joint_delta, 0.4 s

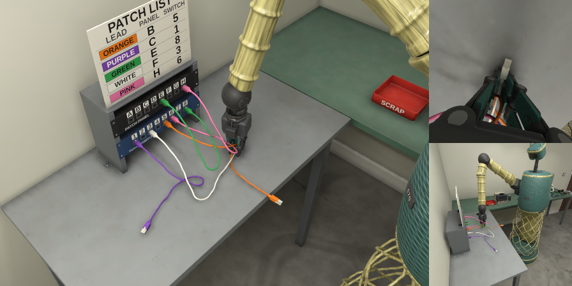R joints 130 20 1 117 -59 -20 146, 616 -344 19, -2 -6 -100, -97 25 0, 12. Torso joints 719. Base. Camera 496 615 1029, 14 -68 -72, -98 -18 -2

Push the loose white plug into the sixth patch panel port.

R510514492504493493491494 B500500500
